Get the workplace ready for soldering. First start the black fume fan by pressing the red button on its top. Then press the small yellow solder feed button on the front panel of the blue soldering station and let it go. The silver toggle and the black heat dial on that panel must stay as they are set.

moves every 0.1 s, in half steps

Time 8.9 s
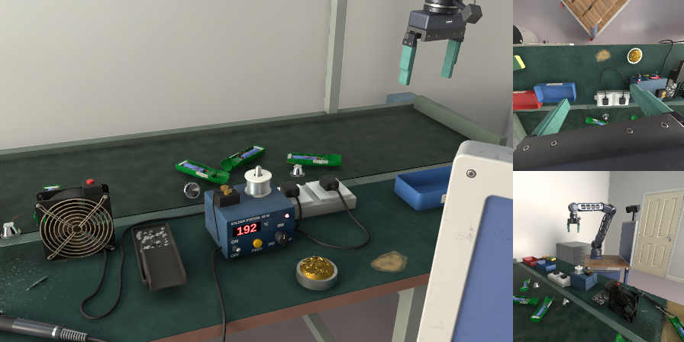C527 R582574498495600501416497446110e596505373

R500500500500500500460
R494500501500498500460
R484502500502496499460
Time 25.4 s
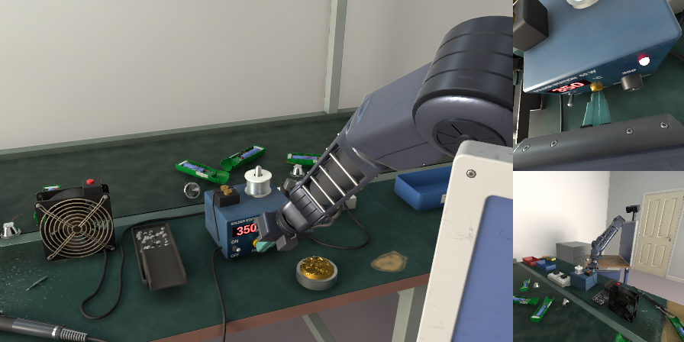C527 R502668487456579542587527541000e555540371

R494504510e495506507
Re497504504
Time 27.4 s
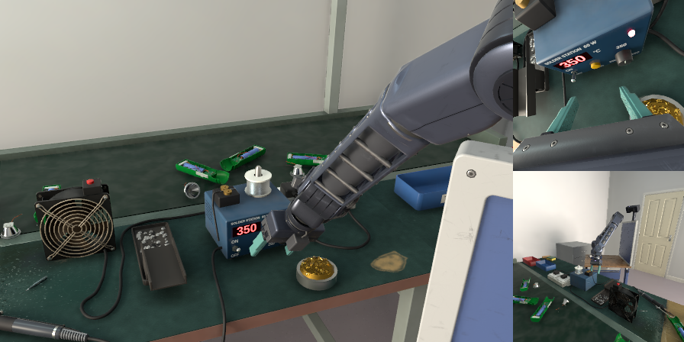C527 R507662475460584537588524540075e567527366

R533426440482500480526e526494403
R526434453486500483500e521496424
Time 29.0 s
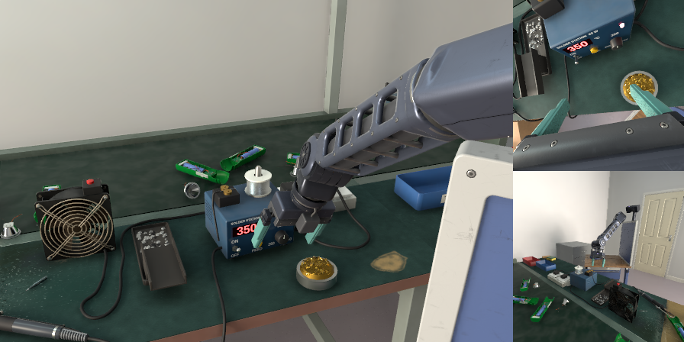C527 R513648464471591528591517538110e572526351

hold
hold
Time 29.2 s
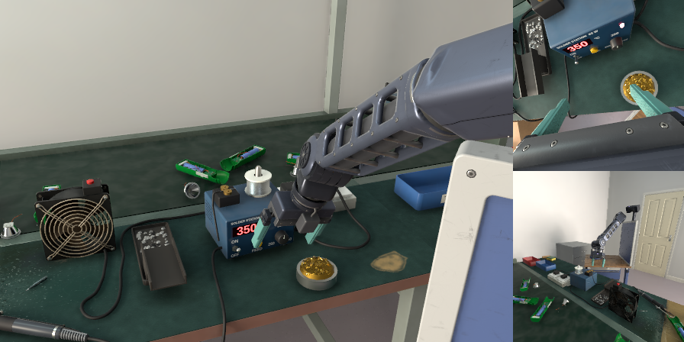C527 R513648464471591528591517538110e572526351

hold
hold
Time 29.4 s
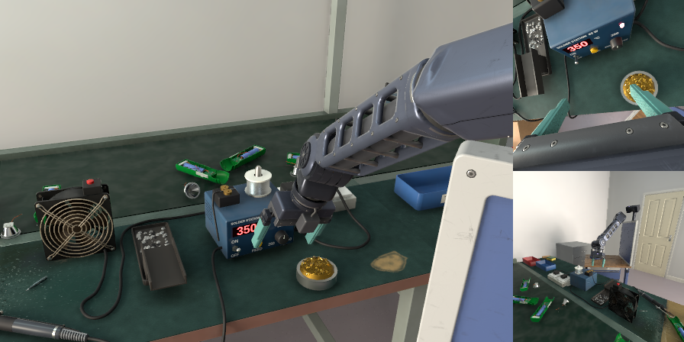C527 R513648464471591528591517538110e572526351

hold
hold
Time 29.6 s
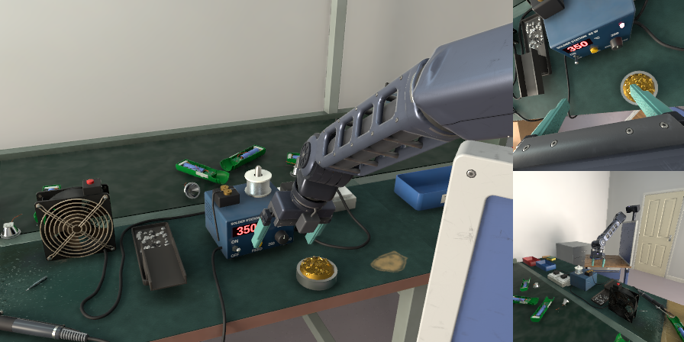C527 R513648464471591528591517538110e572526351

hold
hold
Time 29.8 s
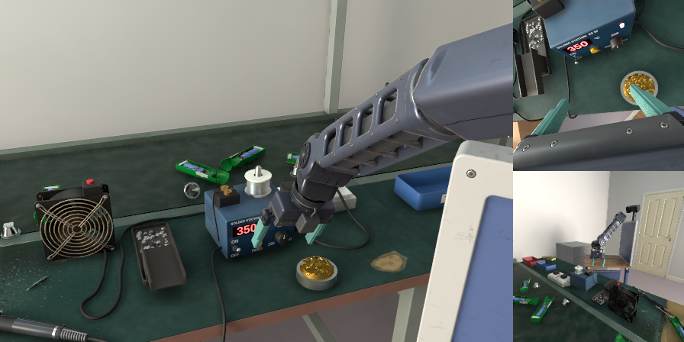C527 R513648464471591528591517538110e572526351

hold
hold
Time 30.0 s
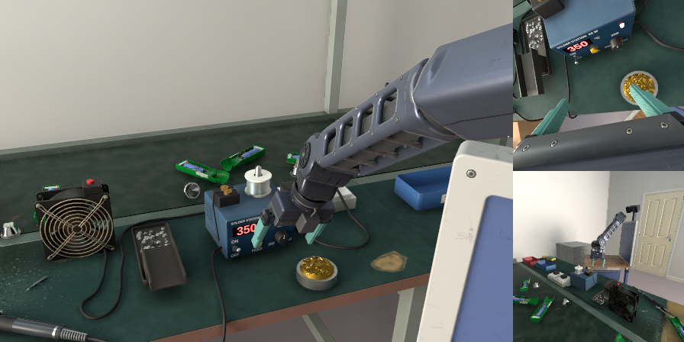C527 R513648464471591528591517538110e572526351

hold
hold
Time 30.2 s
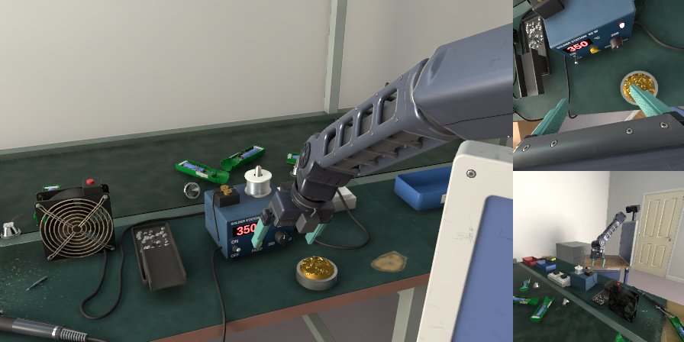C527 R513648464471591528591517538110e572526351

hold
hold
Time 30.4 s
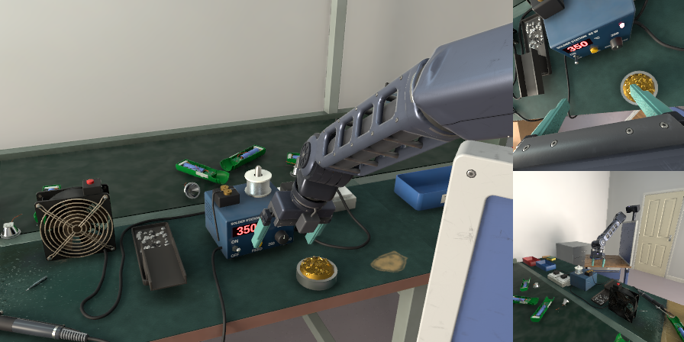C527 R513648464471591528591517538110e572526351

hold
hold
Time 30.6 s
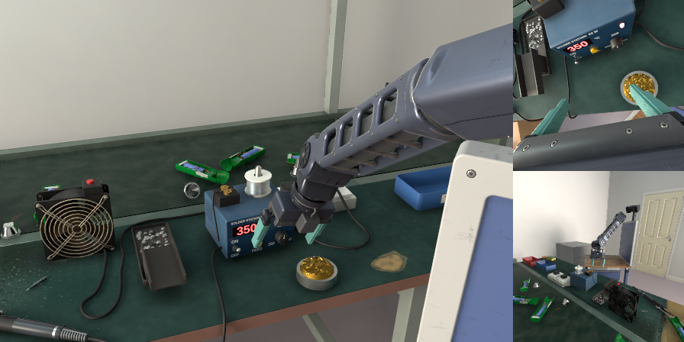C527 R513648464471591528591517538110e572526351

hold
hold
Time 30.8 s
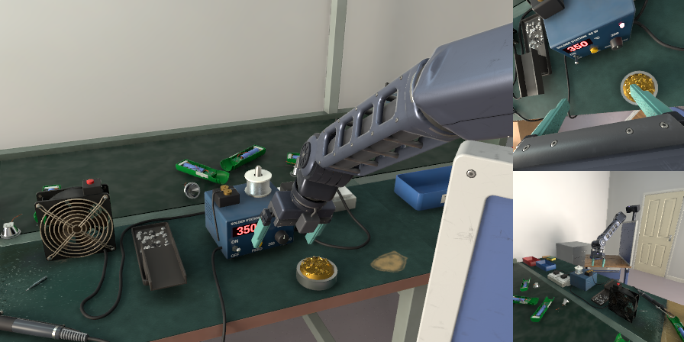C527 R513648464471591528591517538110e572526351

hold
hold
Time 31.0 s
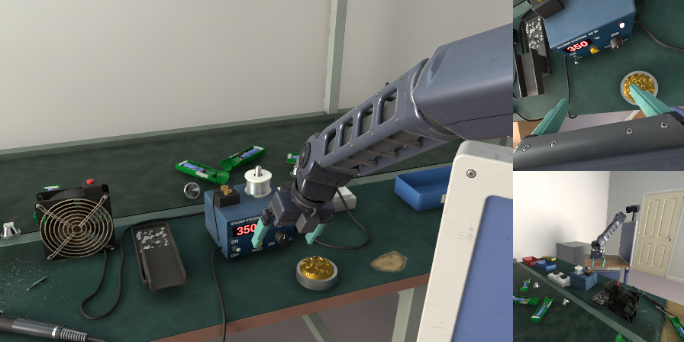C527 R513648464471591528591517538110e572526351

done
